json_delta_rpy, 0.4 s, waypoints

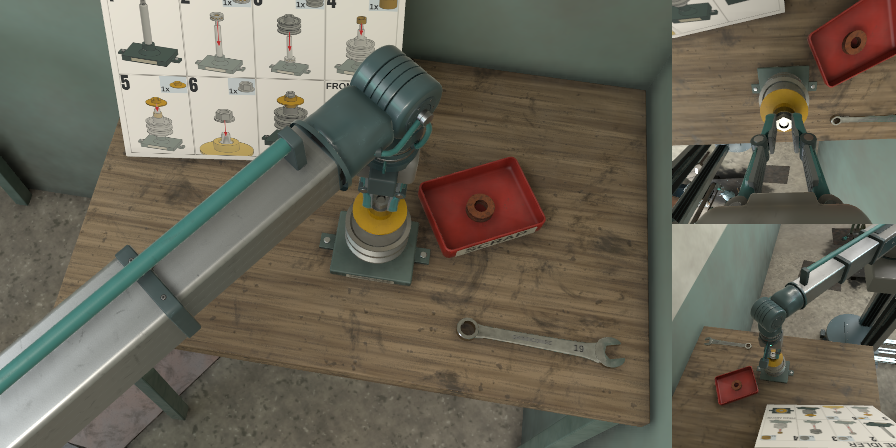R 536 635 173, 0 0 -100, 100 0 0, 18. Base. Camera 548 203 1008, -7 42 -91, 99 17 0

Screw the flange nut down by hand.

{"arm": {"position": {"x": 0.0, "y": 0.0, "z": 0.1}, "rotation": {"roll": 0.0, "pitch": 0.0, "yaw": -59.8}, "grip": 0.14}, "base": {"forward": -0.1, "left": 0.0, "turn_left": 0.0}}
